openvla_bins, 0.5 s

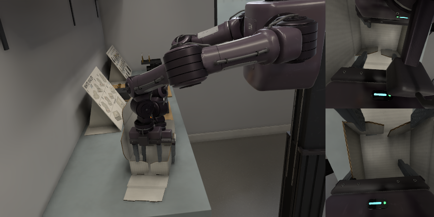R -16 206 1086, 2 99 11, -99 1 14, 107. L -53 184 990, 9 92 38, 98 -2 -17, 74. Base. Camera 1476, -8 -92 -38

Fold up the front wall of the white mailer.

128 128 128 128 128 128 249 130 130 130 129 128 128 162 128 128 128
